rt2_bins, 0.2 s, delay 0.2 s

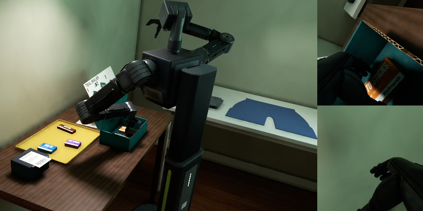R 489 -372 560, 64 0 -77, 77 0 64, 81, tips 13 -10 103, 18 89 104, 3 90 105, -11 90 102, -24 88 86. L 312 -48 36, 23 7 -97, -30 95 0, 62, tips 13 -2 105, 17 -77 106, 4 -76 105, -10 -76 102, -23 -78 91. Base. Camera -734 1162 913, 53 -75 -40, -77 -62 13

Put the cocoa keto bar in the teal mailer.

0 128 128 128 128 128 128 0 128 128 128 128 128 128 128 128 128 128 128 128 128 128 128 131 130 166 128 130 128 85 128 126 128 128 128 128 128 128 128 128 128 128 128 128 128 128 128 128
